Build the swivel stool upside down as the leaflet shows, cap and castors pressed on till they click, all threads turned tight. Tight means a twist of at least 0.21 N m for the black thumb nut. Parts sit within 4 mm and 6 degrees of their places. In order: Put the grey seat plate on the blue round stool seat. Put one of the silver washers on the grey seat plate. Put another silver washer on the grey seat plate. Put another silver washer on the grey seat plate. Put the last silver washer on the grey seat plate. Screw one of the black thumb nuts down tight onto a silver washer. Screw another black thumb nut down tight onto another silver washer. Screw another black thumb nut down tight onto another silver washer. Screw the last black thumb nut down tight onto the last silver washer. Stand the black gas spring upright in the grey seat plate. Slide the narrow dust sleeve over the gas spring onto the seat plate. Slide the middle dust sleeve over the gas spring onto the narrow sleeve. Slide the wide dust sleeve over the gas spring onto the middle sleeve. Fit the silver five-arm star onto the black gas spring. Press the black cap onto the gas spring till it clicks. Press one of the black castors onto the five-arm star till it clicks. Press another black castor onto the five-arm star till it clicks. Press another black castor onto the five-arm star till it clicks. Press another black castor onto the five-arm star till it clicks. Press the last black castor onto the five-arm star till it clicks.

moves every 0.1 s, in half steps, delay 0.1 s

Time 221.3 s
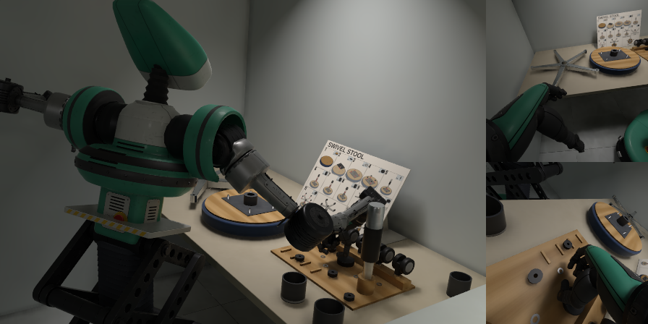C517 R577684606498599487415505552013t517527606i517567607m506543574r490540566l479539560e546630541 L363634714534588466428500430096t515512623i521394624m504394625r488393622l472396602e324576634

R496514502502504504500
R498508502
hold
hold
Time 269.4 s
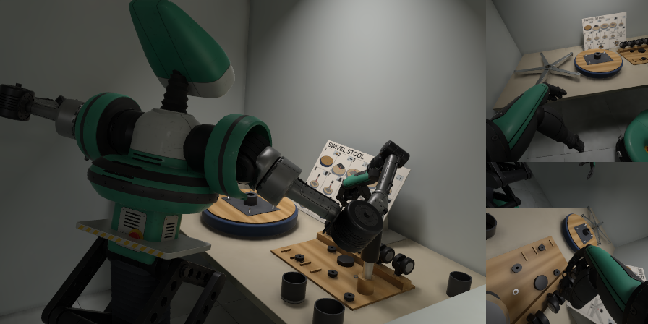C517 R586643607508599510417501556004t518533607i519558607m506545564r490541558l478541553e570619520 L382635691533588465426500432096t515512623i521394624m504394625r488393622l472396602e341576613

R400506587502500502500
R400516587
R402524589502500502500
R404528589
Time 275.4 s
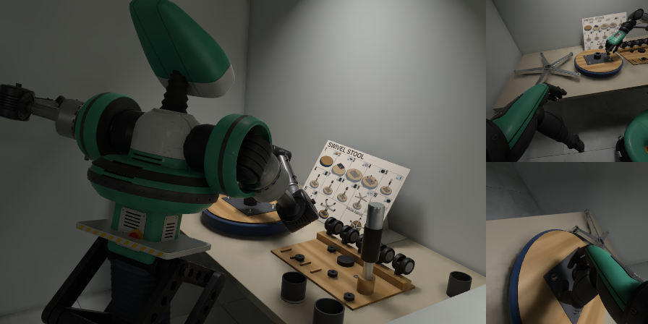C517 R514665674507599510417500556015t517526607i517568608m506544575r490540565l479539559e544634576 L382635691533588465426500432096t515512623i521394624m504394625r488393622l472396602e341576613

R500470500
R500486500
hold
hold
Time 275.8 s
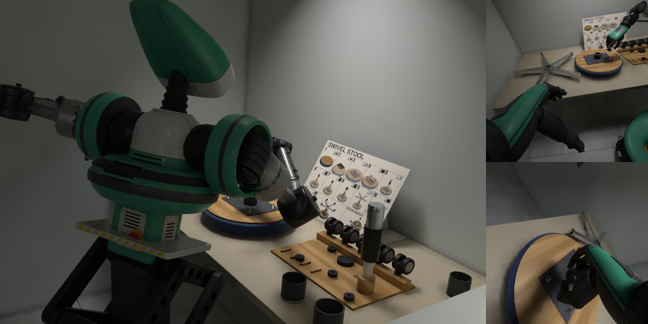C517 R514660674507599510417500556015t517526607i517568608m506544575r490540566l478539559e545632578 L382635691533588465426500432096t515512623i521394624m504394625r488393622l472396602e341576613

B500501499
B502505496
B505513491
B508523484
B511533477
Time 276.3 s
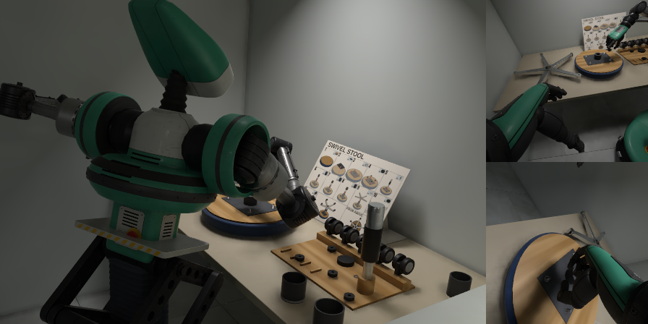C517 R515660675507599510418500558015t517526607i517568608m506544575r490540566l478539559e543632578 L382634695532588464425500434096t515512623i521394624m504394625r488393622l472396602e341576616

B514541471
B517548466
B519554461
B521559457
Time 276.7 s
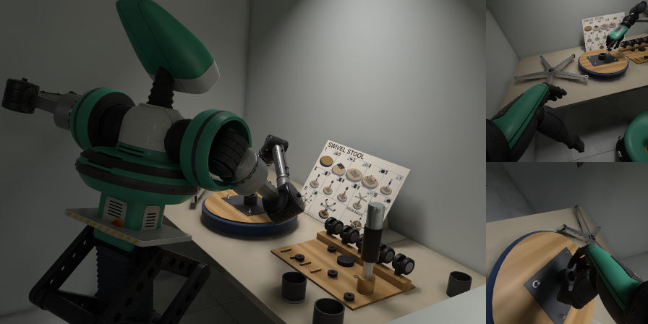C517 R513660683508599509424500565015t517526607i517568608m506544575r490540566l478539559e534632584 L383634715529588462420500441096t515512623i521394624m504394625r488393622l472396602e335576638

B523563454
B524565453
B525566452
B525566452
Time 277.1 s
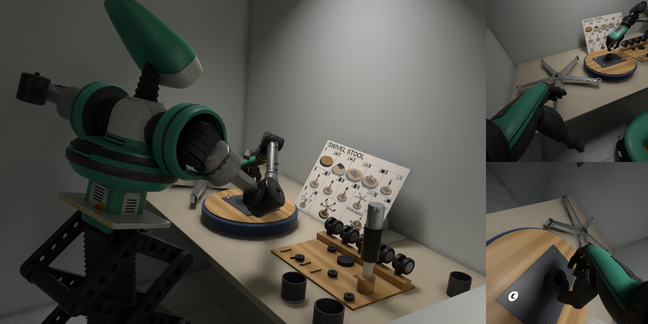C517 R514660696510599508433500574015t517526607i517568608m506544575r490540566l478539559e522632594 L389635745523588458412500452096t515512623i521394624m504394625r488393622l472396602e331576673

B524565454
B522562456
R500498498 B520557459
B518551463
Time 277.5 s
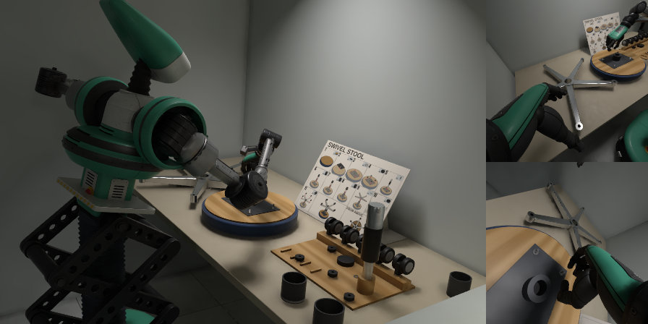C517 R516660708511599507444501583015t517526607i517568608m506544575r490540566l478539559e510632606 L399635773518588455407500464096t515512623i521394624m504394625r488393622l472396602e332576711

B516544468
B513537473
B510529480
B506519487
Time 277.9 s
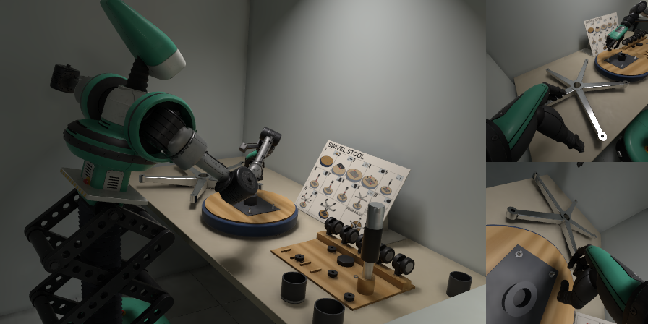C517 R518660716511599506451501587015t517526607i517568608m506544575r490540566l478539559e503632616 L408635791513588454404500473096t515512623i521394624m504394625r488393622l472396602e336576737

B503509493
hold
hold
hold
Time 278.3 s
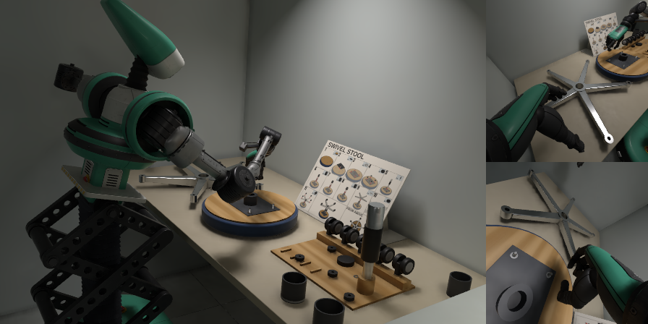C517 R519660717511599506453500588015t517526607i517568608m506544575r490540566l478539559e501632618 L410634794512588454403500474096t515512623i521394624m504394625r488393622l472396602e337576744

hold
hold
hold
hold
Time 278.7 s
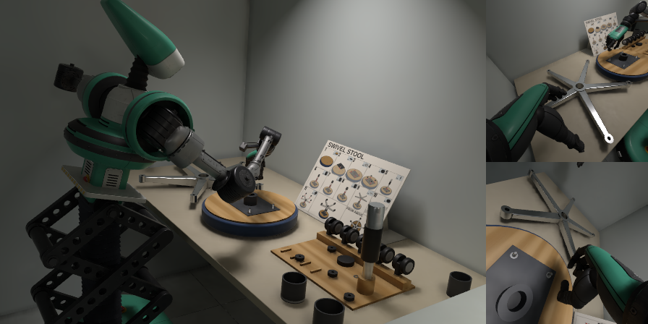C517 R519660717511599505453500588015t517526607i517568608m506544575r490540566l478539559e501632618 L410635795513588454403500474096t515512623i521394624m504394625r488393622l472396602e337576744

R507496486500506500500t500501500i500499500
R516490469500512500500
R529484442500522500500
R538480422500532500500
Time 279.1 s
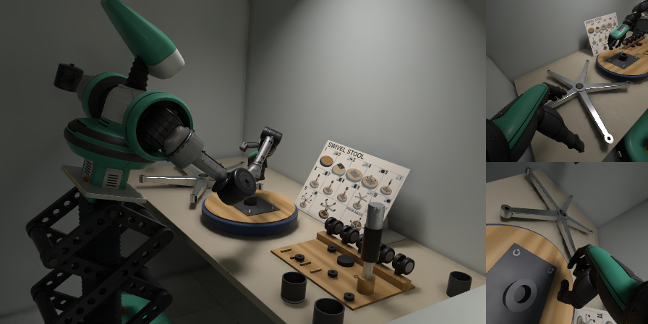C517 R521659713511599505458500591014t517527607i517567608m506544575r490540566l478539559e501632615 L410635795513588454403500474096t515512623i521394624m504394625r488393622l472396602e337576744

R547480403500540500500
R555478393500544500500
R558480389498546500500
R556482387498544500500
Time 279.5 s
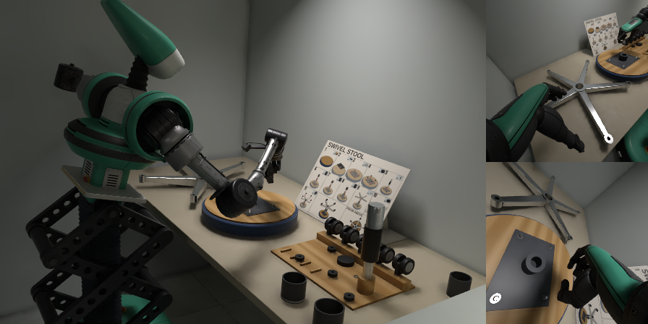C517 R532654692513599502487499599013t517527607i517567608m506544575r490540566l478539559e502635597 L410635794513588454403500474096t515512623i521394624m504394625r488393622l472396602e337576744

R556486387498544500500
R558490387498544500500
R558494389498542500500
R558496389498542500500
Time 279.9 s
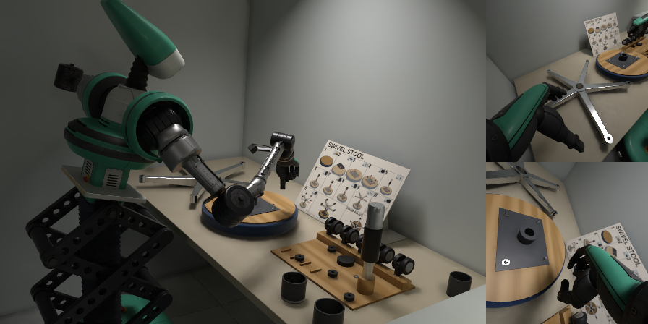C517 R544652668513599498519500598013t517527607i517567608m506544575r490540566l478539559e499633578 L410635794513588453403500474096t515512623i521394624m504394625r488393622l472396602e337576744

R558498389500540500500
R558500387500540500500
R558506387498540500500e471484445
R558510389498540500500e472488453
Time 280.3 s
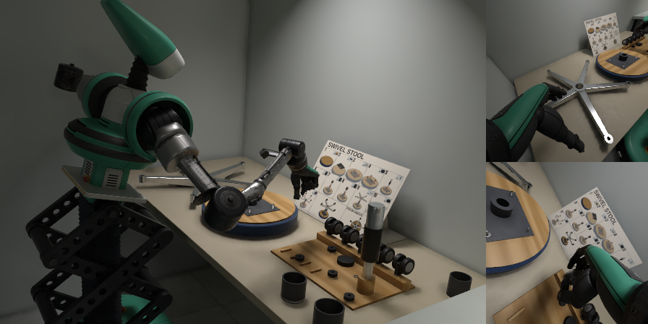C517 R557652644511599494548500588013t517527607i517567608m506544575r490540566l478539559e494629563 L410634794513588454403500474096t515512623i521394624m504394625r488393622l472396602e337576744

R559520391498542500500
R559528393500546500500
R557536395500546498500
R555548397498544498500
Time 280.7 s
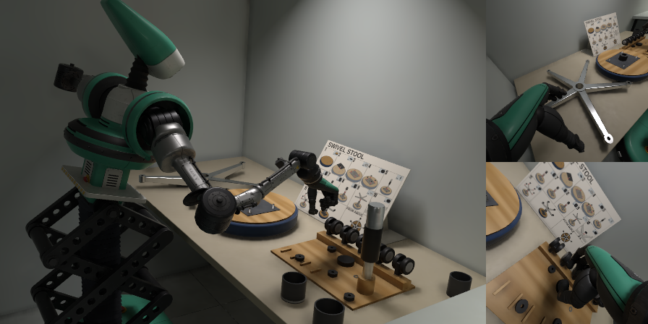C517 R569657621508599492573500569013t517527607i517567608m506544575r490540566l478539559e488627554 L410635794513588454403500474096t515512623i521394624m504394625r488393622l472396602e337576744

R553560399498542500500
R549568405500540500500
R544566416500536500500
R536560430498530500500
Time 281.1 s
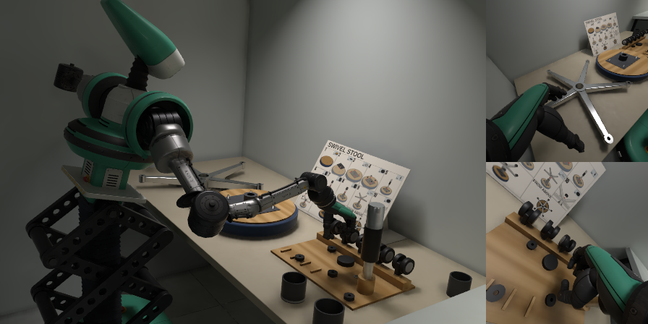C517 R580669601505599489590500544013t517527607i517567608m506544575r490540566l478539559e484629552 L410635794513588454403500474096t515512623i521394624m504394625r488393622l472396602e337576744

R526548455498520498500
R513536479
R504520494
hold
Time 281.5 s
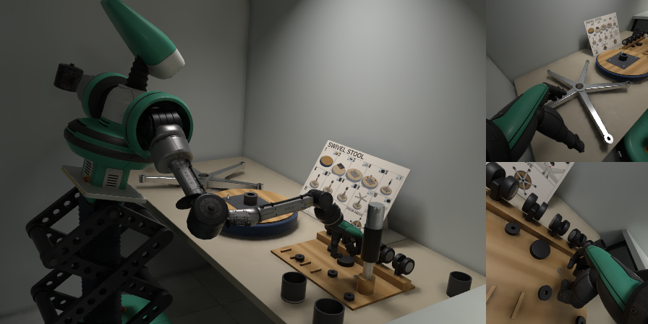C517 R585678592504599488594500533013t517527607i517567608m506544575r490540566l478539559e483631554 L410634794513588454403500474096t515512623i521394624m504394625r488393622l472396602e337576744

R498502500500502500500
hold
R500500500500500500500
hold
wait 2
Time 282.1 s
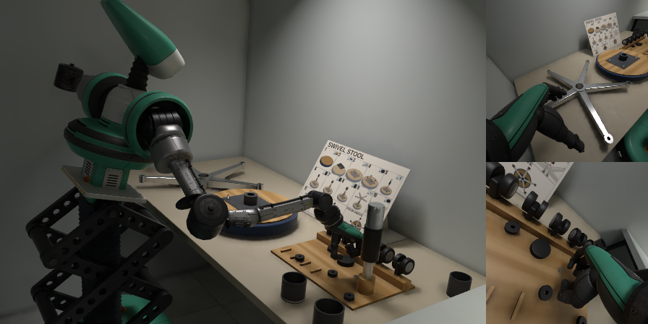C517 R585679592504599488594500533013t517527607i517567608m506544575r490540566l478539559e483632554 L410635794513588454403500474096t515512623i521394624m504394625r488393622l472396602e337576744

R506508500
R516520497
R528536497
R538546494
R536546494
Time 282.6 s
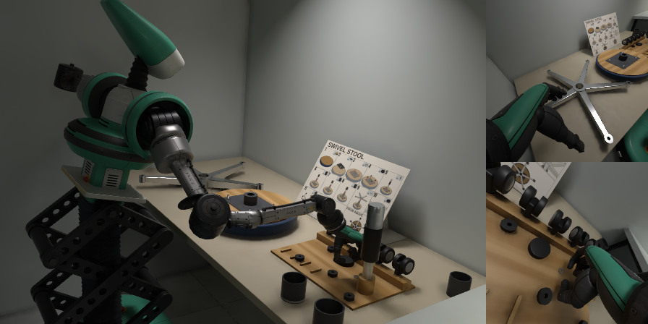C517 R588683592504599488594500533013t517527607i517567608m506544575r490540566l478539559e485632556 L409634794513588454403500474096t515512623i521394624m504394625r488393622l472396602e337576744

R530540494
R518530497
R506520498
R500510500
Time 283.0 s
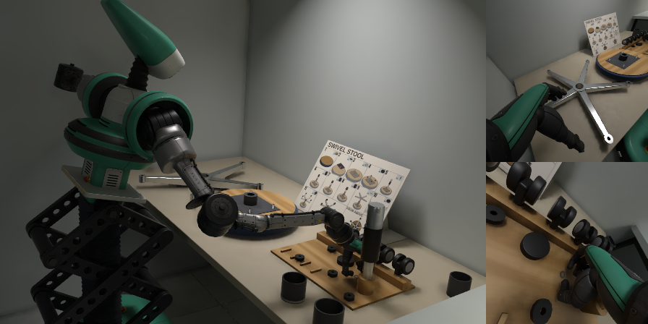C517 R594692591504599488594501533013t517527607i517567608m506544575r490540566l478539559e490634563 L410635794513588454403500474096t515512623i521394624m504394625r488393622l472396602e337576744

hold
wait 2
R500502500
hold
hold
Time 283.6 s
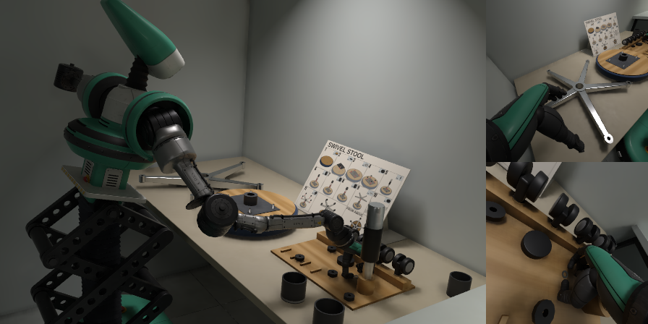C517 R594693591504599488594500533013t517527607i517567608m506544575r490540566l478539559e490634563 L409635794513588454403500474096t515512623i521394624m504394625r488393622l472396602e337576744

hold
hold
Ri499501501
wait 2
Rt501505499i501495500
Rt501505500
Rt500504500
Ri500496500
R500502498t500501500i500496501
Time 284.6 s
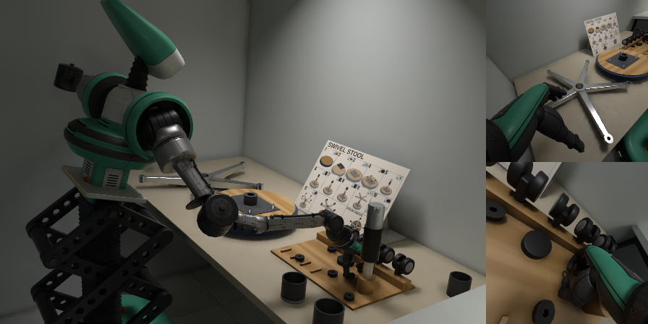C517 R594693591504599488594500533006t518532606i518562607m506544575r490540566l478539559e490634563 L410635794513588454403500474096t515512623i521394624m504394625r488393622l472396602e337576744

Rt500502500i500496501
Rt500503500i500496501
Rt500503500i501495500
Rt500500499i500499499
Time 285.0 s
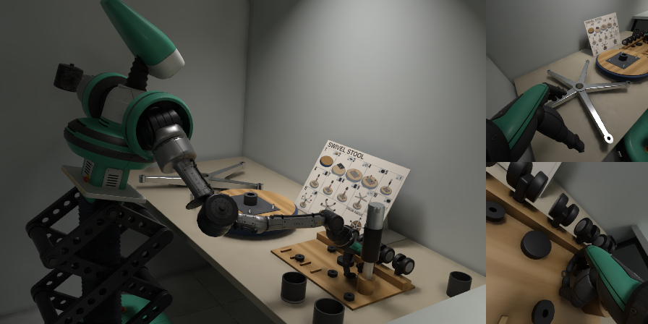C517 R594693591505599488594500533002t517534607i518558608m506544575r490540566l478539559e490634563 L409635794513588454403500474096t515512623i521394624m504394625r488393622l472396602e337576744

Rt500502498i500497498m500500498r500500498l501500499
Rt501503498m500500497r500500497l501500497
Rt501504498i501496499m500500497r500500497
Rm500500497r500500497l500500497
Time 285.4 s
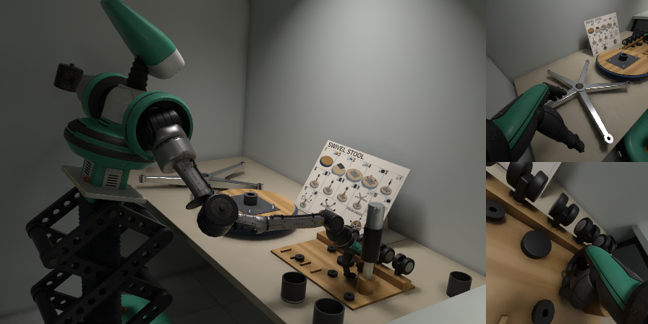C517 R594693591504599488594500533003t518533606i518558607m506544572r490540564l479539557e490634563 L409635794513588454403500474096t515512623i521394624m504394625r488393622l472396602e337576744

R500502500m500500497r500500497
Rm500500497r500500497l500500498
hold
Rm500500497r500501498l500501498
R500494500
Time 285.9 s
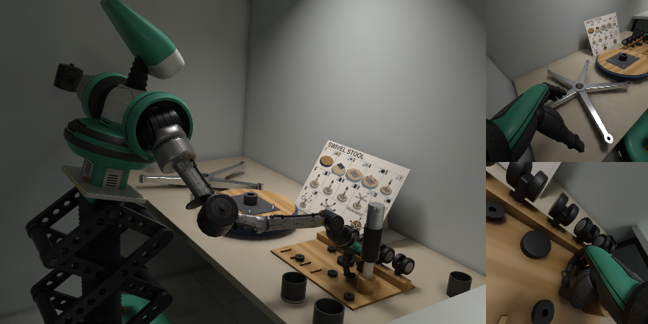C517 R594693591504599488594500533003t518533606i519558608m506544568r490540560l479539554e490634563 L409635794513588454403500474096t515512623i521394624m504394625r488393622l472396602e337576744

R498486502
R496474506m500501498r499501498l500501499
R491466512
R483452527
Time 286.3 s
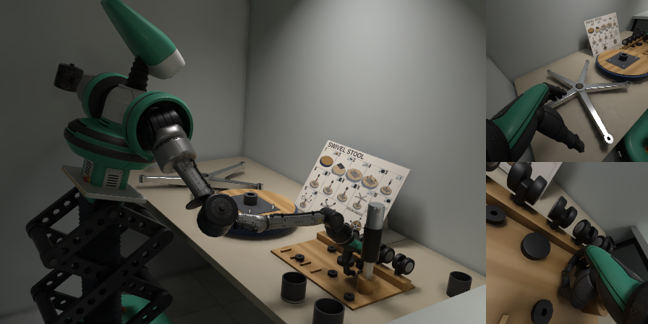C517 R594690592504599488594500533003t518534606i519558608m506544566r490541558l478541553e489634562 L410635794513588454403500474096t515512623i521394624m504394625r488393622l472396602e337576744

R472440545
R463426562
R456420572500500502500
R450420583
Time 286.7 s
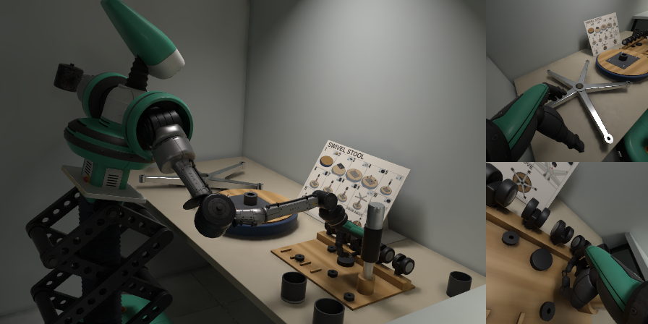C517 R588678600505599488594499533003t518534606i519558608m506545565r490542557l478541552e488633559 L410634794513588454403500474096t515512623i521394624m504394625r488393622l472396602e337576744

R445432591
R439448599
R437464603
R435478607
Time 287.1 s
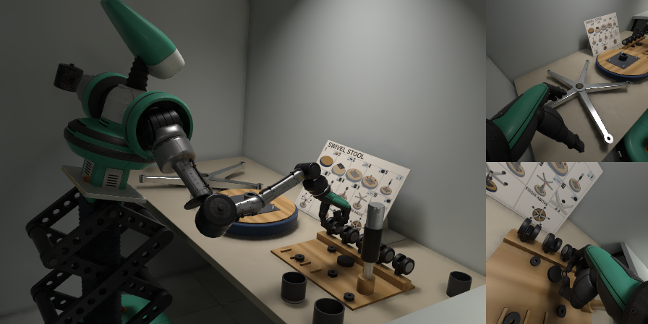C517 R577664618505599488595499533003t518534606i519558608m506545565r490542557l478541552e489634562 L410634794513588454403500474096t515512623i521394624m504394625r488393622l472396602e337576744

R435488607500500502500
R435496607
R435502609500500502500
R433506610
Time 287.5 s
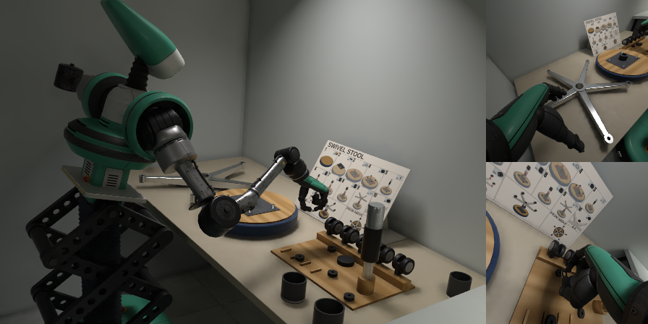C517 R563660641505599488595500532003t518534606i519558608m506545565r490542557l478541552e491639573 L410635794513588454403500474096t515512623i521394624m504394625r488393622l472396602e337576744

R433508608
R435514607500500502500
R435520607
R439524601
